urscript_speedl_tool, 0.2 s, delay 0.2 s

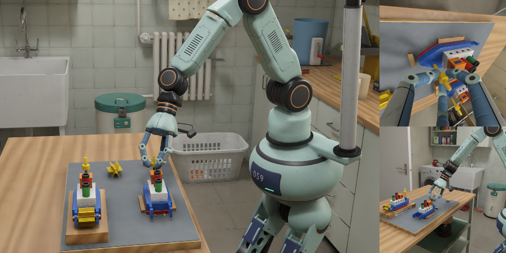R -86 557 1331, -18 84 -50, -27 -54 -80, 15, tips 0 -16 146, 13 7 146, -13 7 146. Base. Camera 676, 1 31 95, 100 -3 0

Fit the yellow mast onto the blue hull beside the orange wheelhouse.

speedl(in_tool([0.002, 0.023, -0.082, 0.00, 0.00, 0.00]), a=5)
rq_move(199)
set_thumb([0.000, -0.025, 0.000])
set_index([0.019, 0.008, 0.001])
set_middle([-0.019, 0.008, 0.001])
set_base([0.000, 0.000, 0.00])
